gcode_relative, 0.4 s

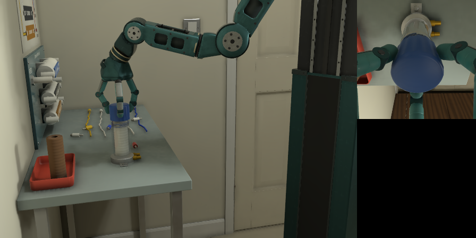R 444 -346 161, 0 0 -100, -58 81 0, 52, tips 0 -34 151, 31 18 151, -30 17 152. Base. Camera 977 670 440, -57 -77 -27, -80 60 -2

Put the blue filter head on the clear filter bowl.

G91 G1 X0.5 Y0.6 Z-9.9 A0.0 B0.0 C0.0 S37.5
